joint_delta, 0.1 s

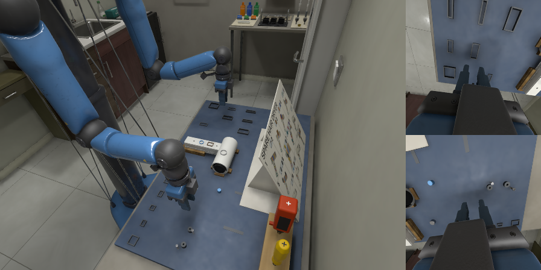R joints 8 3 102 1 -101 -7, 468 -266 935, 8 1 -100, -1 -100 -1, 26. L joints 10 0 109 0 -109 -10, 424 274 953, 0 0 -100, -1 -100 0, 22. Torso joints 806. Base. Camera 691 -586 1566, -31 67 -68, 93 35 -8

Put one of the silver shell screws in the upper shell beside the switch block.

R585538442496495420500 B500500500
